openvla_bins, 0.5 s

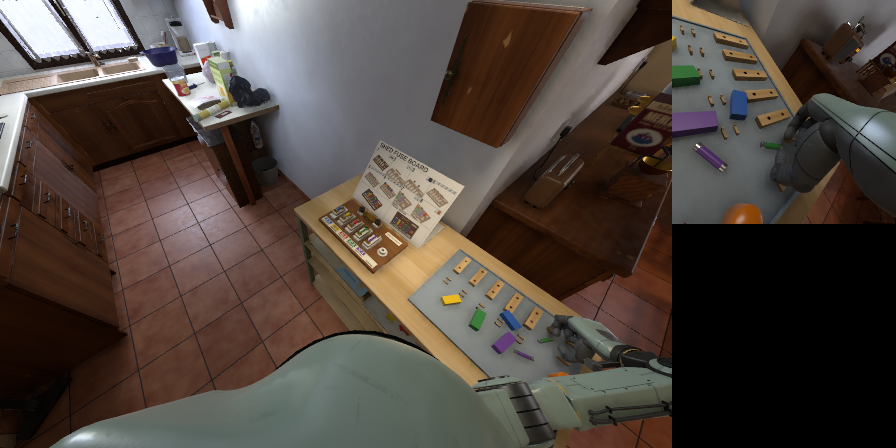R 673 359 680, 0 65 76, 29 -73 62, 11, tips 22 35 128, 24 78 130, 8 53 90, -13 48 79. Base. Camera 1614, 0 -65 -76

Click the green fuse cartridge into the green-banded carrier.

128 128 128 128 128 128 51 128 125 128 128 130 128 128 128 128 128 128 128 128 128 128
